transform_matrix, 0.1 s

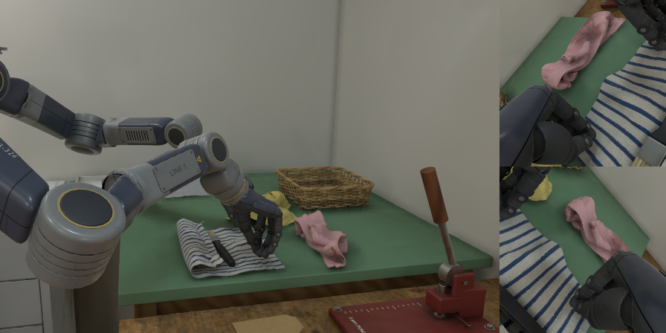R 611 -37 34, 6 2 -100, 94 35 6, 0, tips 13 48 123, 22 50 125, 3 46 125, -13 47 122, -28 49 109. L 612 131 33, 5 -2 -100, -93 36 -6, 0, tips 15 -46 123, 22 -51 126, 5 -47 125, -12 -47 122, -28 -49 109. Base. Camera 372 -865 385, 25 94 -21, 97 -26 2
right matrix: -0.346 0.936 0.059 0.611 0.938 0.346 0.020 -0.037 -0.002 0.062 -0.998 0.034; gripper: 0.000; thumb: 0.013 0.048 0.123; index: 0.022 0.050 0.125; middle: 0.003 0.046 0.125; ring: -0.013 0.047 0.122; little: -0.028 0.049 0.109
left matrix: -0.365 -0.929 0.054 0.612 -0.931 0.365 -0.018 0.131 -0.002 -0.057 -0.998 0.033; gripper: 0.000; thumb: 0.015 -0.046 0.123; index: 0.022 -0.051 0.126; middle: 0.005 -0.047 0.125; ring: -0.012 -0.047 0.122; little: -0.028 -0.049 0.109
base: 0.000 0.000 0.000

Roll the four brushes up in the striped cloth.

right matrix: -0.346 0.935 0.079 0.606 0.938 0.345 0.032 -0.037 0.002 0.085 -0.996 0.040; thumb: 0.014 0.042 0.124; index: 0.022 0.051 0.125; middle: 0.004 0.051 0.126; ring: -0.013 0.051 0.122; little: -0.028 0.053 0.109
left matrix: -0.365 -0.928 0.076 0.606 -0.931 0.364 -0.034 0.131 0.004 -0.083 -0.997 0.041; thumb: 0.014 -0.044 0.124; index: 0.022 -0.050 0.126; middle: 0.003 -0.051 0.126; ring: -0.012 -0.051 0.122; little: -0.028 -0.053 0.109
